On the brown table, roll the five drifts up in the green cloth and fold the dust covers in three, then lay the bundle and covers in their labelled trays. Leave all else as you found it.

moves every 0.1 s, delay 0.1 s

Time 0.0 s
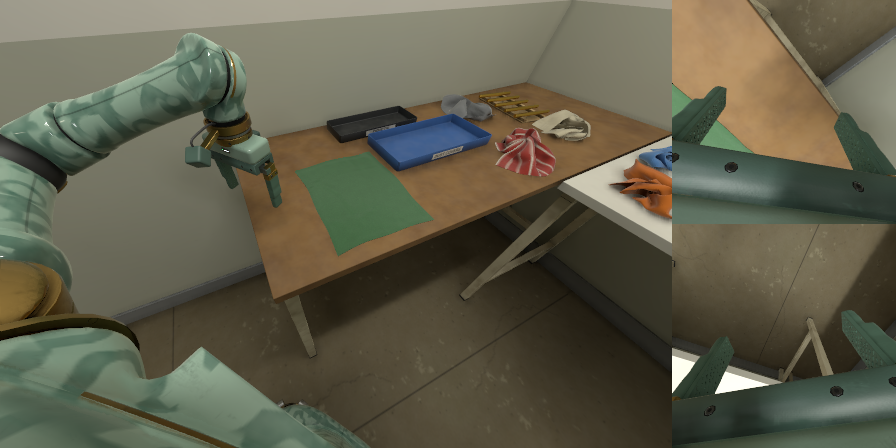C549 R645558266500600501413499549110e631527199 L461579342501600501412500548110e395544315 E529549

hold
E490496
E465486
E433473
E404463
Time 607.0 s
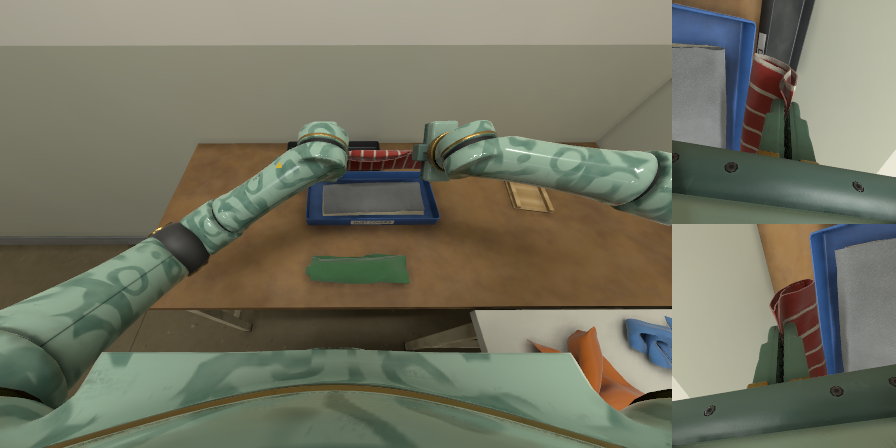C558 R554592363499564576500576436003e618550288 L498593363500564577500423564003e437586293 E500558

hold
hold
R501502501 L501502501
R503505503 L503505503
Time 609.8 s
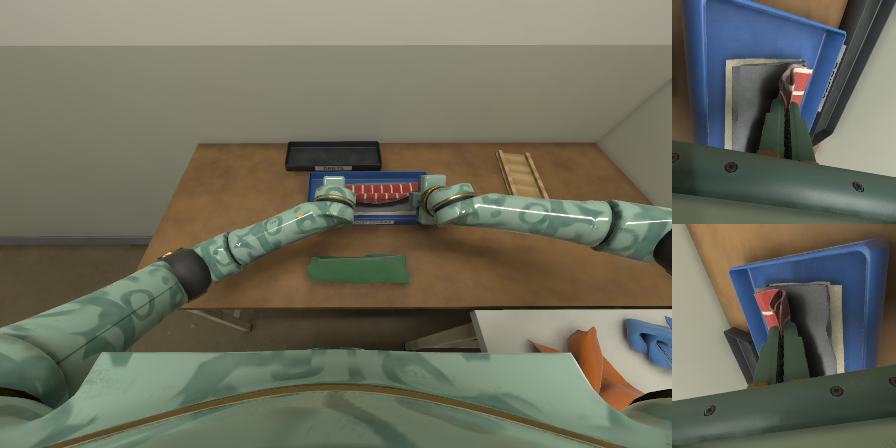C558 R558622354500570571500571430003e619562282 L502622353500570571500429570003e436594285 E500558

R500508496 L500507497499500500500
R499506498499500500500 L500506498498500500500
R500504499 L500504498
R500502499 L500502499
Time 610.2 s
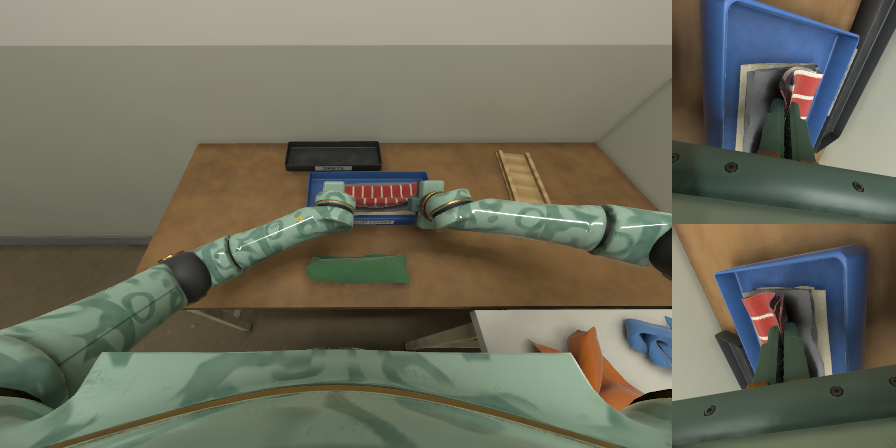C558 R558625352500572570500570428003e618563282 L503626352500572570500430572003e436595284 E500558

hold
hold
L500500499501500500500
R500500499501500500500 L500501499502500500500
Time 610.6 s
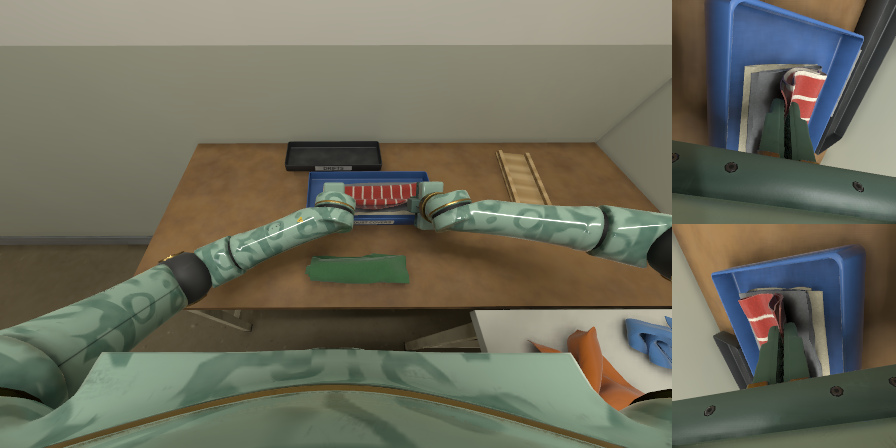C558 R558626352500572570500570428003e618563281 L503626351500572570500430572003e436595284 E500558

R500501499504500500500 L499502499504500500500
R500502499506500500510 L499502499505500500510
R500502498506500500504 L499502498506500500504
R501501498505500500504 L499501498506500500500
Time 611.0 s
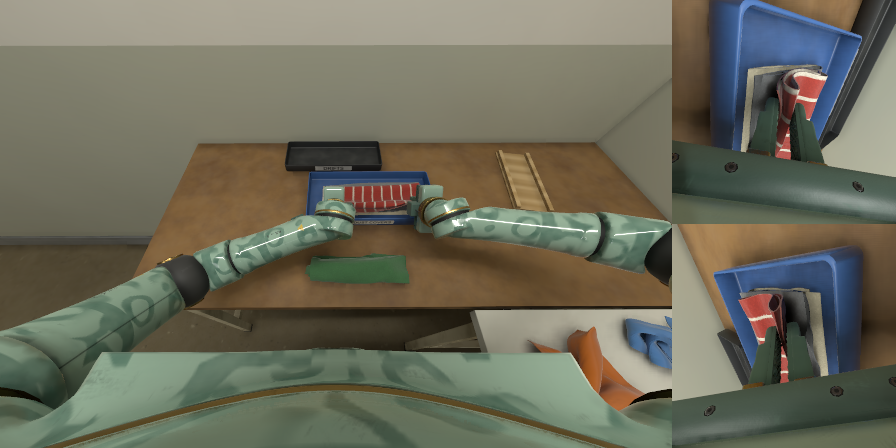C558 R558627352500567574500574433013e618565280 L502627351500567574500426567013e435596283 E500558

R502500498503500500500 L499500498503500500504
R502499498 L497499498500500500509
R505498496499500500500 L494498496499500500500
R508496494497500500500 L492496494497500500500
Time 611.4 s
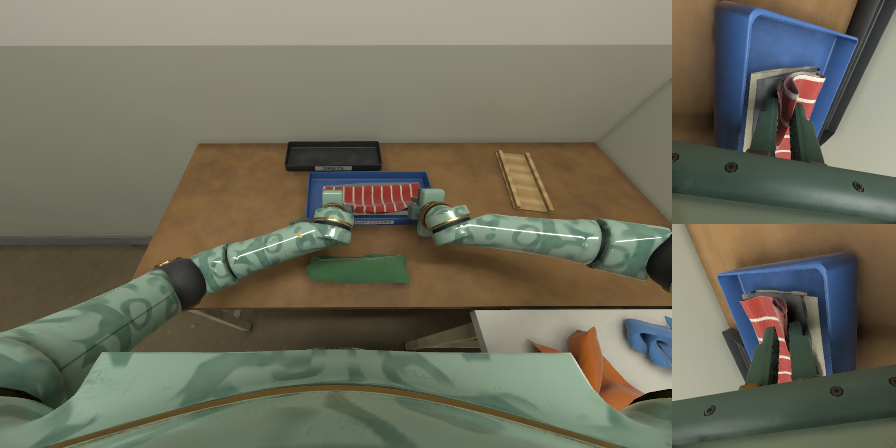C558 R559627351500565576500576435012e619566279 L501627350500565576500424565013e434597281 E500558

R509495493496500500500 L491495494496500500500
R509494493496500500506 L490494493497500500505
R508490492496500500500 L492490491496500500500
R506484489496501500509 L494484489495500501507
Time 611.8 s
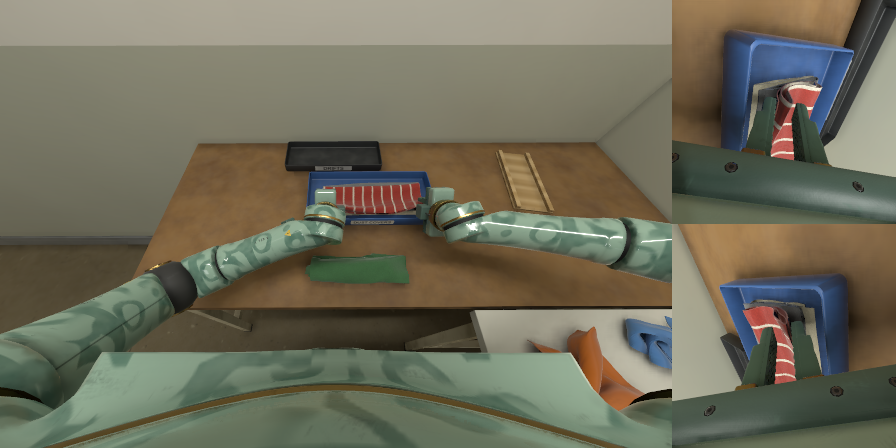C558 R563625348500569572500572431018e623563276 L497625347500568573500427568018e430597280 E500558

R504478487495501500500 L497478487495500501500
R501474487495500500508 L500474486495499500508e508503499
R498473490494500500500 L503474489494499500500e514502501
R496475493492500499508 L505475494493500500508
